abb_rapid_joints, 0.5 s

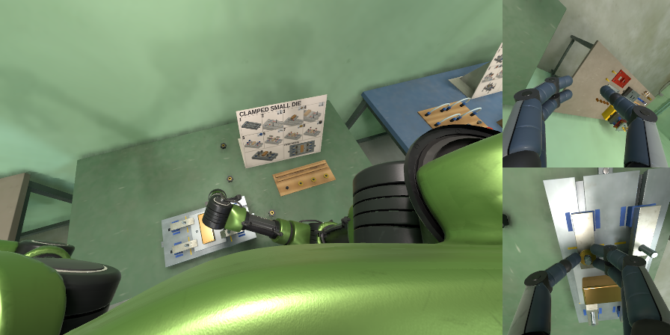R joints -63 -10 119 -32 -89 -125, 285 58 88, -5 0 -100, -100 -4 5, 14, tips 0 -16 145, 12 14 146, -12 16 146. L joints 66 44 112 -46 -103 -153, 207 778 483, -11 37 -92, -54 76 37, 40, tips 0 29 146, 12 -28 147, -12 -28 147. Torso joints 731. Base. Camera 92 -13 856, 42 -11 -90, -25 -97 0
T_ROB_R: MoveAbsJ [-62.5,-9.7,118.9,-31.8,-88.6,-125.1], vmax, fine, tool0;
T_ROB_R: g_MoveTo 14.1;
T_ROB_R: Set_thumb [0.0,-16.2,144.7];
T_ROB_R: Set_index [11.5,14.4,146.4];
T_ROB_R: Set_middle [-11.5,15.5,145.9];
T_ROB_L: MoveAbsJ [65.8,43.5,112.5,-46.5,-102.5,-153.0], vmax, fine, tool0;
T_ROB_L: g_MoveTo 40.4;
T_ROB_L: Set_thumb [0.0,29.5,145.8];
T_ROB_L: Set_index [11.5,-28.0,146.6];
T_ROB_L: Set_middle [-11.5,-28.0,146.6];
Set_torso [731.3];
Set_base [0.0,0.0,0.0];

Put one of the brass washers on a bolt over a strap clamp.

T_ROB_R: MoveAbsJ [-62.6,-9.8,118.7,-31.9,-88.2,-124.8], vmax, fine, tool0;
T_ROB_R: g_MoveTo 13.0;
T_ROB_R: Set_thumb [0.0,-17.3,144.7];
T_ROB_R: Set_index [11.5,15.4,146.4];
T_ROB_R: Set_middle [-11.5,16.6,145.9];
T_ROB_L: g_MoveTo 40.2;
T_ROB_L: Set_middle [-11.5,-28.1,146.6];
